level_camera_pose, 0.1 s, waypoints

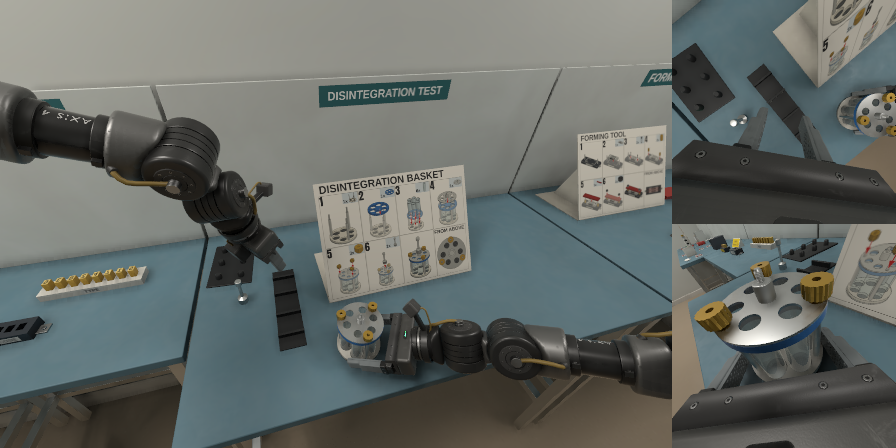R 53 568 338, -88 39 28, 31 0 95, 95. L -138 410 428, 20 93 32, 80 3 -60, 45. Base. Camera 584, 0 59 80, 100 0 0
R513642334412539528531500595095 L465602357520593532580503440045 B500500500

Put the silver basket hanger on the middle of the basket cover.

R513642334413539528531500595085 L447606362522587543588501452045
